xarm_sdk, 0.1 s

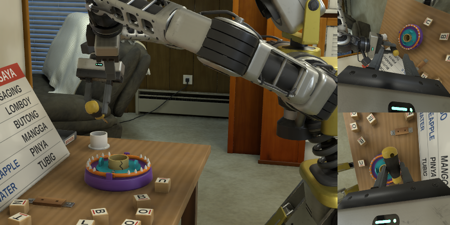R 531 -18 188, 10 39 -92, 99 -14 5, 33. L 479 92 317, 0 -66 -75, 0 75 -66, 52. Base. Camera 366 1322 522, -1 -97 -25, -100 1 1
right.set_servo_cartesian([530.7, -18.1, 187.6, 176.8, -23.4, 83.3])
right.set_gripper_position(258)
left.set_servo_cartesian([479.4, 92.1, 317.3, -138.5, 0.0, 179.9])
left.set_gripper_position(401)
base.move(0.0, 0.0, 0.0)

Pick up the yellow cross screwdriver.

right.set_servo_cartesian([511.3, -7.2, 211.7, 178.5, -31.8, 86.1])
right.set_gripper_position(3)
left.set_servo_cartesian([479.2, 79.9, 312.6, -138.6, 0.0, 180.0])
